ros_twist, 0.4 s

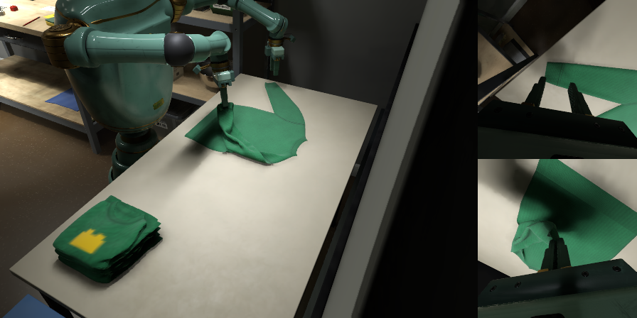R 365 123 116, 20 -14 -97, -64 73 -24, 4. L 392 539 83, 1 1 -100, 63 -77 0, 44. Base. Camera 924 -854 763, -35 69 -63, 89 46 1

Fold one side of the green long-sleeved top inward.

right_twist: {linear: {x: -0.007, y: 0.059, z: -0.091}, angular: {x: -0.09, y: 0.04, z: 0.21}}
right_gripper: {position: 0.001}
left_twist: {linear: {x: 0.000, y: 0.000, z: 0.000}, angular: {x: 0.00, y: 0.00, z: 0.00}}
left_gripper: {position: 0.044}
cmd_vel: {linear: {x: 0.000, y: 0.000}, angular: {z: 0.000}}
